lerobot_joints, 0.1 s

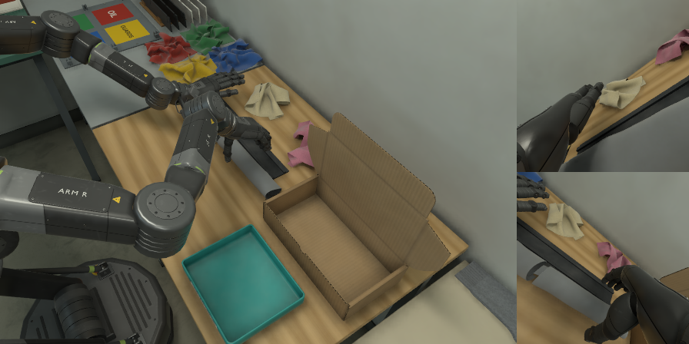R joints 68 34 -80 88 41 -65 60, 578 -142 87, 0 0 -100, 100 3 0, 84, tips 15 -3 124, 21 96 126, 3 97 125, -13 97 122, -28 97 106. L joints 65 23 -101 70 -8 -49 106, 657 121 21, 50 1 -87, -87 -2 -50, 30, tips 55 -104 75, 27 -143 97, 5 -154 102, -17 -144 98, -40 -123 85. Torso joints 382. Base. Camera 211 -774 841, 36 55 -76, 84 -55 0
{"right_j1.pos": 68.0, "right_j2.pos": 33.8, "right_j3.pos": -80.4, "right_j4.pos": 87.7, "right_j5.pos": 40.5, "right_j6.pos": -64.5, "right_j7.pos": 59.6, "right_grip.pos": 88, "right_thumb_x.pos": 14.6, "right_thumb_y.pos": -3.0, "right_thumb_z.pos": 124.4, "right_index_x.pos": 21.2, "right_index_y.pos": 96.4, "right_index_z.pos": 125.6, "right_middle_x.pos": 3.5, "right_middle_y.pos": 96.6, "right_middle_z.pos": 125.4, "right_ring_x.pos": -12.6, "right_ring_y.pos": 96.8, "right_ring_z.pos": 121.6, "right_little_x.pos": -27.7, "right_little_y.pos": 97.5, "right_little_z.pos": 105.9, "left_j1.pos": 65.4, "left_j2.pos": 23.1, "left_j3.pos": -101.3, "left_j4.pos": 69.7, "left_j5.pos": -7.8, "left_j6.pos": -48.5, "left_j7.pos": 106.1, "left_grip.pos": 31, "left_thumb_x.pos": 55.5, "left_thumb_y.pos": -103.9, "left_thumb_z.pos": 74.6, "left_index_x.pos": 26.8, "left_index_y.pos": -143.4, "left_index_z.pos": 96.6, "left_middle_x.pos": 4.6, "left_middle_y.pos": -153.7, "left_middle_z.pos": 101.8, "left_ring_x.pos": -17.3, "left_ring_y.pos": -144.3, "left_ring_z.pos": 97.6, "left_little_x.pos": -40.1, "left_little_y.pos": -122.8, "left_little_z.pos": 85.0, "t1.pos": 381.8, "forward.pos": 0.0, "left.pos": 0.0, "turn_left.pos": 0.0}

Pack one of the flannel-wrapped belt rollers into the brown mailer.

{"right_j1.pos": 68.0, "right_j2.pos": 33.9, "right_j3.pos": -80.4, "right_j4.pos": 87.7, "right_j5.pos": 40.5, "right_j6.pos": -64.6, "right_j7.pos": 59.6, "right_grip.pos": 88, "right_thumb_x.pos": 14.6, "right_thumb_y.pos": -2.9, "right_thumb_z.pos": 124.4, "right_index_x.pos": 21.1, "right_index_y.pos": 96.6, "right_index_z.pos": 125.5, "right_middle_x.pos": 3.5, "right_middle_y.pos": 96.8, "right_middle_z.pos": 125.4, "right_ring_x.pos": -12.6, "right_ring_y.pos": 97.3, "right_ring_z.pos": 121.5, "right_little_x.pos": -27.5, "right_little_y.pos": 97.0, "right_little_z.pos": 106.4, "left_j1.pos": 68.9, "left_j2.pos": 26.1, "left_j3.pos": -102.7, "left_j4.pos": 77.2, "left_j5.pos": -1.8, "left_j6.pos": -51.9, "left_j7.pos": 102.8, "left_grip.pos": 31, "left_thumb_x.pos": 55.3, "left_thumb_y.pos": -104.0, "left_thumb_z.pos": 74.6, "left_index_x.pos": 26.9, "left_index_y.pos": -143.3, "left_index_z.pos": 96.7, "left_middle_x.pos": 4.6, "left_middle_y.pos": -153.7, "left_middle_z.pos": 101.8, "left_ring_x.pos": -17.4, "left_ring_y.pos": -144.7, "left_ring_z.pos": 97.3, "left_little_x.pos": -39.4, "left_little_y.pos": -122.2, "left_little_z.pos": 85.3, "t1.pos": 381.4, "forward.pos": -0.1, "left.pos": 0.2, "turn_left.pos": 0.0}
